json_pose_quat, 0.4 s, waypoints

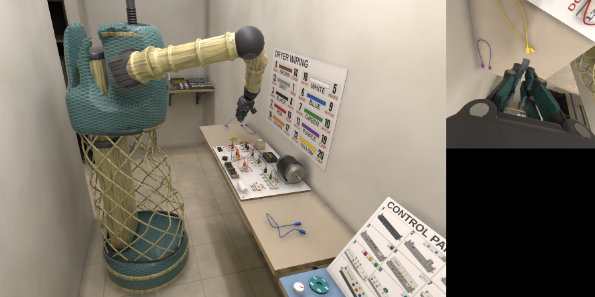R 590 160 1018, -20 49 -85, -93 -38 0, 11. Base. Camera 441 -1426 1589, 3 89 -45, 100 -2 3
{"arm": {"position": [0.590, 0.160, 1.018], "rotation": [0.154, -0.798, 0.536, 0.227], "gripper": 0.011}, "base": [0.000, 0.000, 0.000]}

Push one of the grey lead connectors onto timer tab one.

{"arm": {"position": [0.606, 0.105, 0.962], "rotation": [0.249, -0.725, 0.554, 0.326], "gripper": 0.009}}
